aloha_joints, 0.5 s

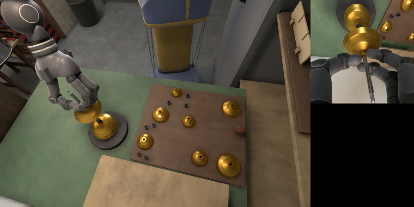R joints 138 57 -123 112 -66 9 60, 793 -369 1180, 44 12 -89, 5 99 16, 0, tips 0 -13 159, 15 18 161, -15 0 156. Torso joints 652. Base. Camera 1039 -103 1624, -47 -7 -88, 5 99 -10
[2.402, 0.994, -2.152, 1.960, -1.155, 0.151, 1.041, 0.00, 0.000, -0.013, 0.159, 0.015, 0.018, 0.161, -0.015, 0.000, 0.156, 0.652, 0.000, 0.000, 0.000]

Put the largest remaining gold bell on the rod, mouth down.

[2.254, 1.038, -2.142, 2.005, -1.082, 0.014, 1.031, 0.00, 0.000, -0.001, 0.152, 0.015, 0.002, 0.154, -0.015, -0.002, 0.155, 0.653, 0.000, 0.000, 0.000]
